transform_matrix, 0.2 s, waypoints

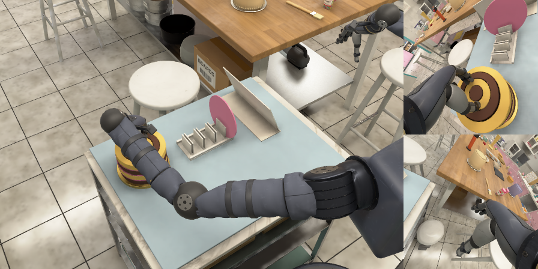R 660 -230 262, 0 0 -100, 100 0 0, 96, tips 15 -12 123, 21 106 124, 4 106 125, -13 107 122, -28 104 102. L 564 573 143, 0 1 -100, -85 53 1, 52, tips 15 -14 124, 23 -80 125, 7 -81 125, -10 -40 65, -21 -40 58. Base. Camera -323 652 1128, 64 -21 -74, -31 -95 0
right matrix: 0.000 1.000 0.000 0.660 1.000 0.000 0.000 -0.230 0.000 0.000 -1.000 0.262; gripper: 0.096; thumb: 0.015 -0.012 0.123; index: 0.021 0.106 0.124; middle: 0.004 0.106 0.125; ring: -0.013 0.107 0.122; little: -0.028 0.104 0.102
left matrix: -0.532 -0.847 -0.003 0.564 -0.847 0.532 0.005 0.573 -0.003 0.006 -1.000 0.143; gripper: 0.052; thumb: 0.015 -0.014 0.124; index: 0.023 -0.080 0.125; middle: 0.007 -0.081 0.125; ring: -0.010 -0.040 0.065; little: -0.021 -0.040 0.058
base: 0.000 0.000 0.000

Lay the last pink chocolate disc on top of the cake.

left matrix: -0.586 -0.810 0.015 0.565 -0.810 0.586 0.019 0.546 -0.024 -0.001 -1.000 0.157; gripper: 0.033; thumb: 0.015 -0.025 0.124; index: 0.023 -0.069 0.125; middle: 0.006 -0.070 0.125; little: -0.021 -0.039 0.059
